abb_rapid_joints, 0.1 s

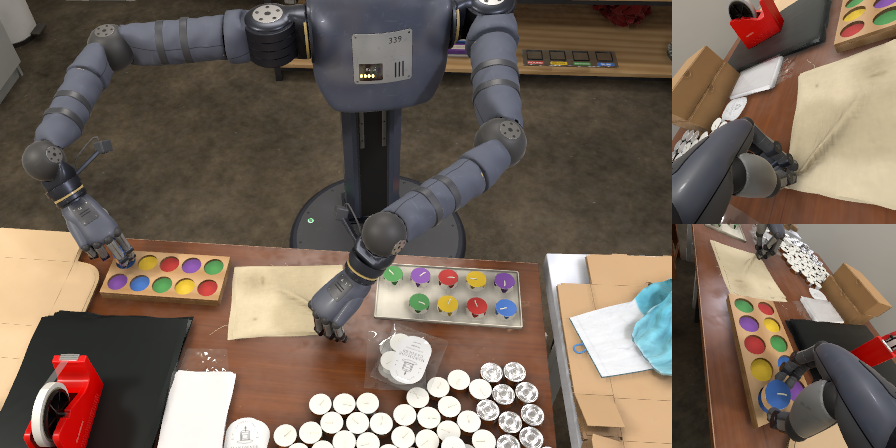R joints 88 96 -93 83 125 -64 -57, 422 -560 49, -2 7 -100, 81 58 3, 31, tips 15 24 124, 24 71 126, 6 69 125, -10 42 57, -22 42 52. L joints 77 -5 -76 52 76 -57 -8, 619 -164 17, 0 0 -100, -48 88 0, 0, tips 15 -40 125, 24 -51 126, 4 -49 125, -12 -47 122, -28 -49 110. Torso joints 519. Base. Camera 1263 -165 1032, -66 2 -76, 10 99 -5
T_ROB_R: MoveAbsJ [87.6,96.1,-93.0,82.5,125.3,-64.3,-57.5], vmax, fine, tool0;
T_ROB_R: g_MoveTo 31.0;
T_ROB_R: Set_thumb [14.6,23.7,124.2];
T_ROB_R: Set_index [23.7,70.7,125.6];
T_ROB_R: Set_middle [6.5,68.8,124.8];
T_ROB_R: Set_ring [-10.4,42.1,57.5];
T_ROB_R: Set_little [-21.5,41.5,52.0];
T_ROB_L: MoveAbsJ [76.9,-4.8,-76.2,52.2,75.7,-56.8,-8.1], vmax, fine, tool0;
T_ROB_L: g_MoveTo 0.0;
T_ROB_L: Set_thumb [15.2,-40.4,125.3];
T_ROB_L: Set_index [23.7,-50.7,125.8];
T_ROB_L: Set_middle [4.2,-49.4,125.3];
T_ROB_L: Set_ring [-12.4,-46.8,121.9];
T_ROB_L: Set_little [-27.9,-48.6,109.6];
Set_torso [518.6];
Set_base [0.0,0.0,0.0];

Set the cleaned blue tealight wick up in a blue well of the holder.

T_ROB_R: MoveAbsJ [87.5,95.7,-93.1,81.9,125.5,-64.7,-57.4], vmax, fine, tool0;
T_ROB_R: g_MoveTo 15.8;
T_ROB_R: Set_thumb [14.6,31.8,123.1];
T_ROB_R: Set_index [23.3,65.5,124.6];
T_ROB_R: Set_middle [6.5,66.7,124.0];
T_ROB_R: Set_ring [-10.7,42.6,56.6];
T_ROB_R: Set_little [-21.4,41.7,51.5];
T_ROB_L: MoveAbsJ [76.8,-4.8,-76.2,52.1,75.7,-56.7,-8.2], vmax, fine, tool0;
T_ROB_L: Set_thumb [16.6,-58.7,118.4];
T_ROB_L: Set_index [20.5,-40.5,121.9];
T_ROB_L: Set_middle [4.4,-46.8,123.7];
T_ROB_L: Set_ring [-12.4,-48.3,121.9];
T_ROB_L: Set_little [-27.8,-49.4,109.6];
Set_base [-0.1,0.0,0.0];
